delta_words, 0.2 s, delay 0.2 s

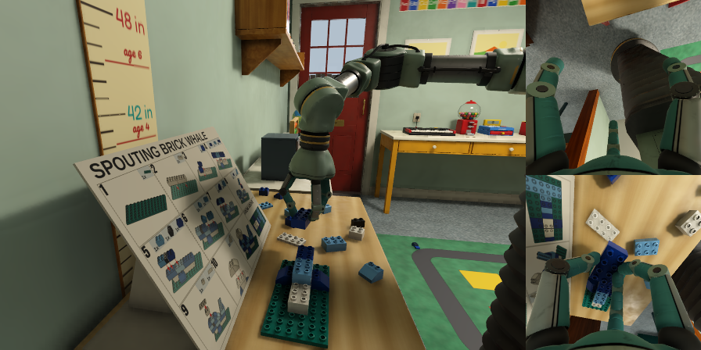R 97 246 563, -4 100 3, 90 5 -43, 23, tips 0 -29 146, 7 13 140, -7 13 141. L 328 10 242, 0 100 0, -11 0 99, 142, tips 0 82 147, 71 -41 147, -71 -41 147. Base. Camera 334, 0 27 96, 100 0 0

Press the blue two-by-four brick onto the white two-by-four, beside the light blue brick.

R left 20 down 1 near 129 ccw 8 close 15t500524490i491486492m509486492 L up 1 B500500500
